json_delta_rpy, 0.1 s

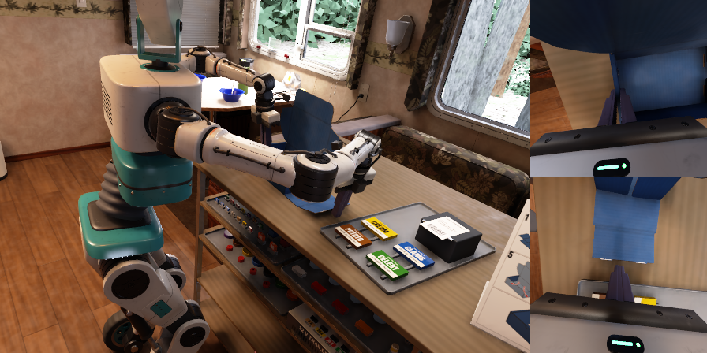R 527 -273 28, 5 24 -97, 100 2 6, 0. L 500 143 56, 17 1 -99, 7 -100 0, 9. Base. Camera -179 -1020 628, 45 77 -45, 88 -46 11

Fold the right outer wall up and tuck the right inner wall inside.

{"right": {"position": {"x": -1.1, "y": 6.3, "z": -1.6}, "rotation": {"roll": 0.2, "pitch": -0.1, "yaw": 0.0}}, "left": {"grip": 0.05}}
